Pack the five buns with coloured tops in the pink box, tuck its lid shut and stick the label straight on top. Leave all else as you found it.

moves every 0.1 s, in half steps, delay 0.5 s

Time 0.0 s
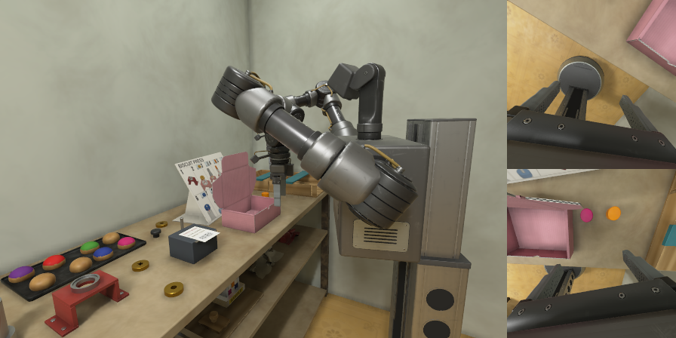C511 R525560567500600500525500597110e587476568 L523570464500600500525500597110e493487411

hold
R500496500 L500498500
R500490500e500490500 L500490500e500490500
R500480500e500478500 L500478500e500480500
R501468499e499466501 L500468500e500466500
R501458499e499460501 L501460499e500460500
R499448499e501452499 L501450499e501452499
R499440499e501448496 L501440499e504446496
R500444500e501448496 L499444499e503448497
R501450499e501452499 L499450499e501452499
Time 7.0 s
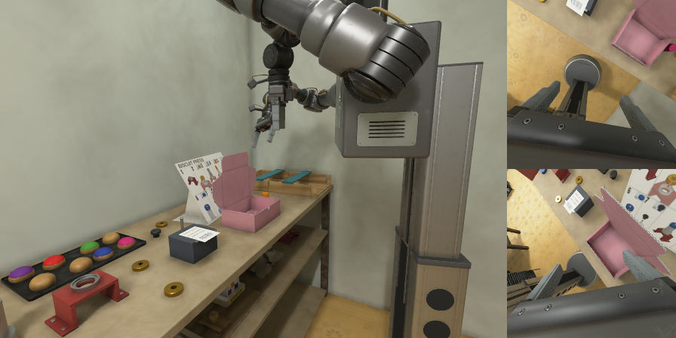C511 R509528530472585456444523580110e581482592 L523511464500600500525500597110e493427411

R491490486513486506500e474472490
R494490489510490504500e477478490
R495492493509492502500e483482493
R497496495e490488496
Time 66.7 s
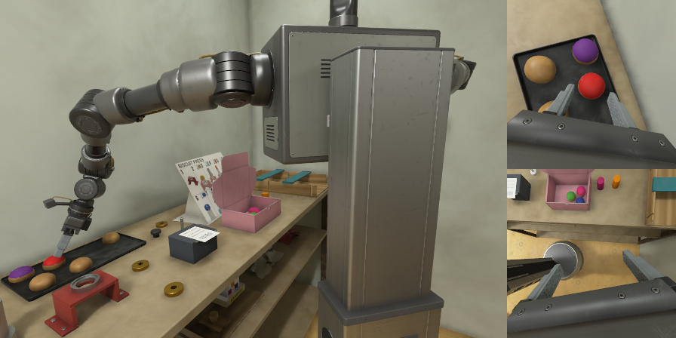C511 R598523523459591510524500597110e684468498 L343602442457587475451500587061e400496427

hold
hold
L500500500500500500493
hold
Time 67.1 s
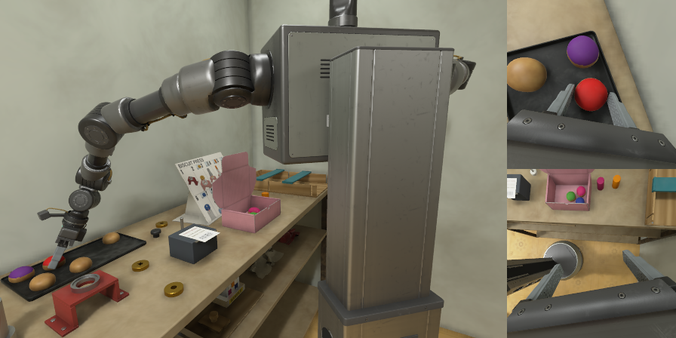C511 R598523523459591510524500597110e684468498 L340609440456587475451500587061e402503430

L500500500500500500497
hold
hold
hold
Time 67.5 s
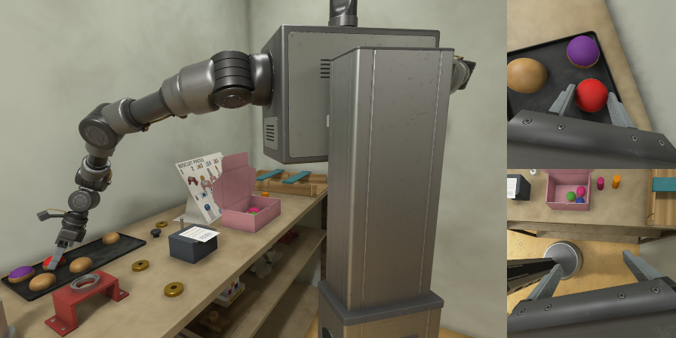C511 R598523523459591510524500597110e684468498 L340609440456587475451500587058e402503430

hold
L500498500
L500488500500500500503
L503470501
L507440503
L516416507498500501497
L529398513
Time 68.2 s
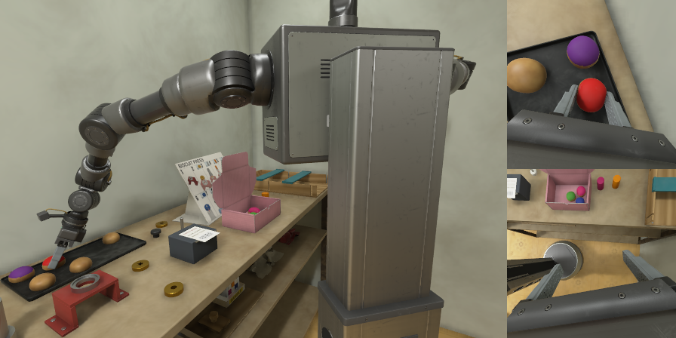C511 R598523523459591510524500597110e684468498 L340609440456587475451500587049e402504430

L542392519499500503500
L554392524498500504500
L563398528
L574410535497502502500
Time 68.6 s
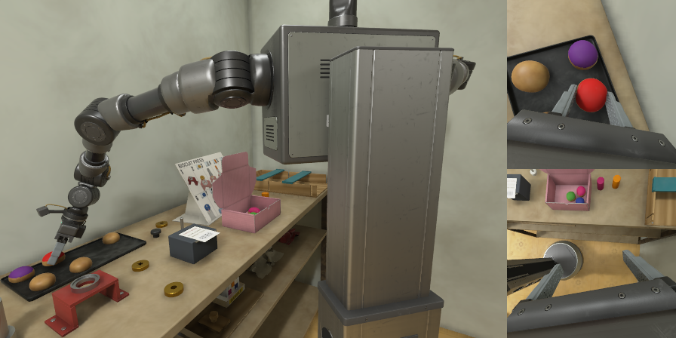C511 R598523523459591510524500597110e684468498 L340604440456587475451500587052e400499428

L584424536497504502500
Re500500500 L597442538496506500500e504464526
L607456539497510499500e510446548
L615472536496512498500e512442560
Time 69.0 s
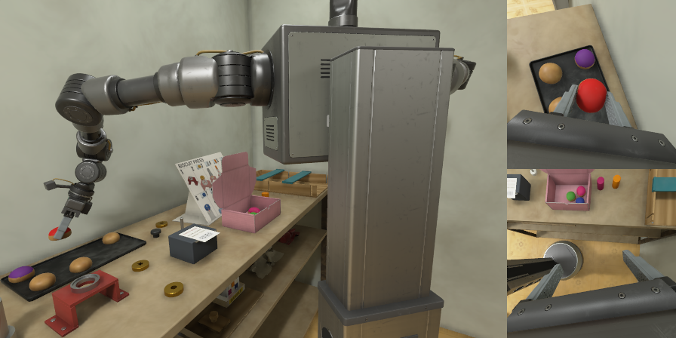C511 R598523523459591510524500597110e684468498 L347584444455586475451500587050e397486418

L617482533498514497500e518450569
L620492529498516497500e522464576
L621500531500516496500e525472578
L621508531499518494500e531482587
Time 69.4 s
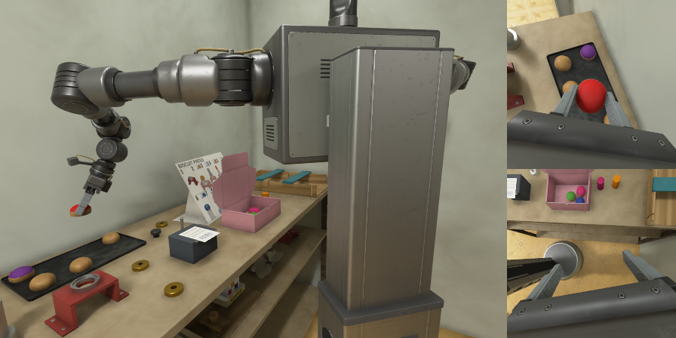C511 R598523523459591510524500597110e684468498 L363569451453585475454500589050e396480417

L621512531499518494500e536490592
L623516531499520494500e544494602
L622520530499518494500e560490613
L622522530499520494500e568492615
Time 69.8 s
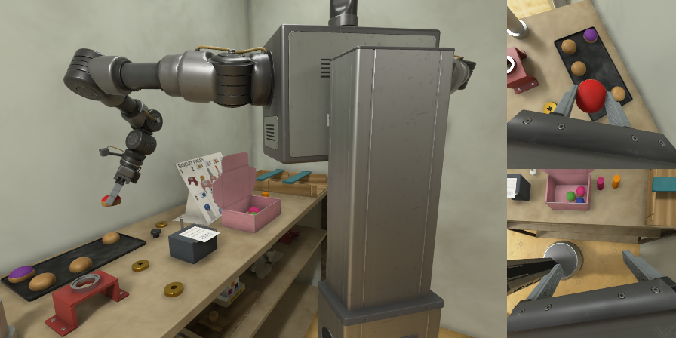C511 R598523523459591510524500597110e684468498 L385565458452585479463502593050e399470429

L620522529499520494500e579500614
L621524531500520493500
L617522533500520493500
L619522536500520493500e608508599
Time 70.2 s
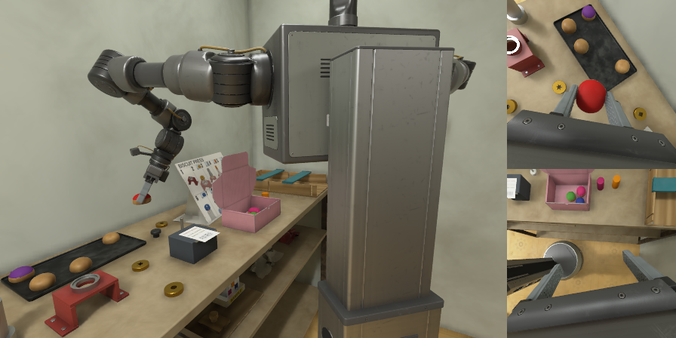C511 R598523523459591510524500597110e684468498 L407566464452587485475503597050e406468446

L616522538500520493500e614504590
L615520545500522493500e614504579
L615520548500522493500e599520560
L611518557500522493500e592516550
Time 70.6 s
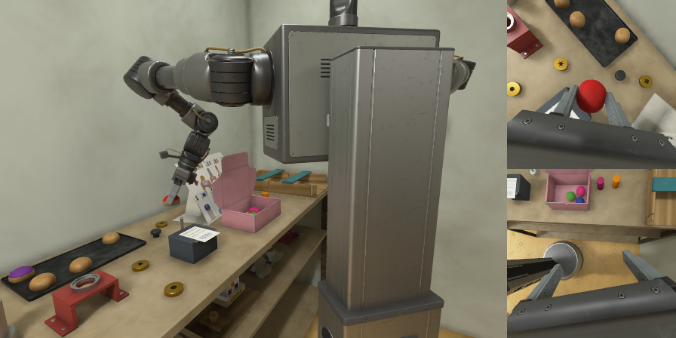C511 R598523523459591510524500597110e684468498 L430570470454588491488504599050e420468468

L605520563500520493500
L593514578500520493500
L581514589502520492500
L560510604502520492500
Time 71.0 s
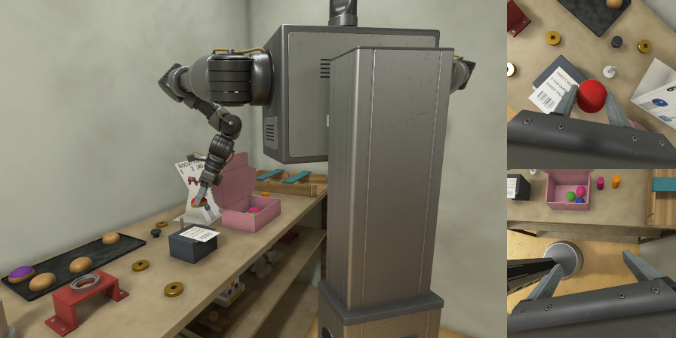C511 R598523523459591510524500597110e684468498 L453575477457590498502504600050e441470486

L542510614501518490500
L529518611501516490500
L521528597502514492500
L512534563
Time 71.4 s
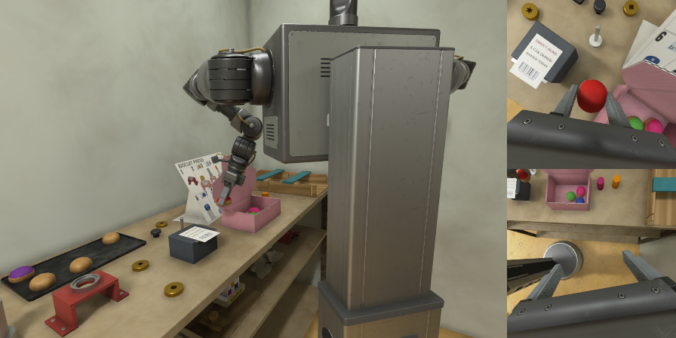C511 R598523523459591510524500597110e684468498 L473578490461592503516503599050e458473494

L506532534
L501520509502502499500
L498508501
hold
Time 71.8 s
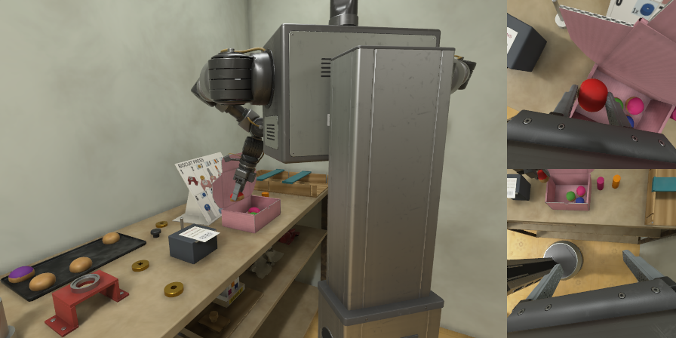C511 R598523523459591510524500597110e684468498 L483581510467594508528502596050e463474496

hold
hold
hold
L500500500
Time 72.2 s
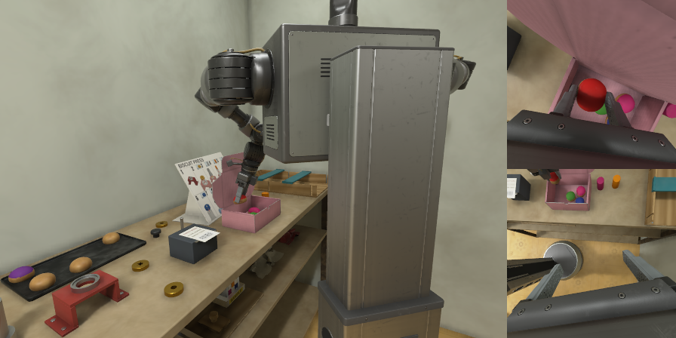C511 R598523523459591510524500597110e684468498 L485586519469595510532501595050e465479497

hold
hold
hold
hold
